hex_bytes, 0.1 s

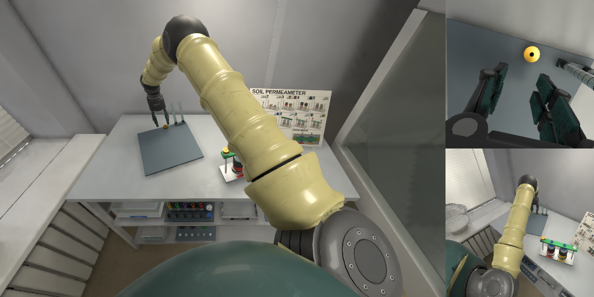R -347 605 817, 0 100 -2, 92 1 39, 46. Head -39 45. Camera 705, 0 71 70, 100 0 0

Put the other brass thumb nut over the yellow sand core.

8918248557F77EE829969800800
